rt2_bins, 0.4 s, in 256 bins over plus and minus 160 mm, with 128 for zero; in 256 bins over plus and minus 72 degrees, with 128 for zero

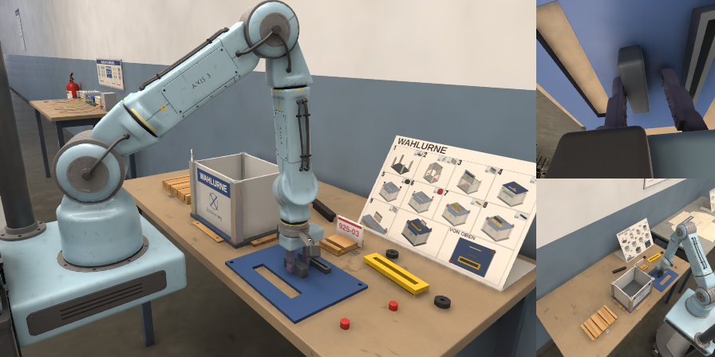R 430 -142 827, 0 0 -100, 100 -3 0, 36. Camera -97 -738 1297, 58 76 -31, 80 -60 1

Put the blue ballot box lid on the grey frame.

0 128 128 128 128 128 128 255
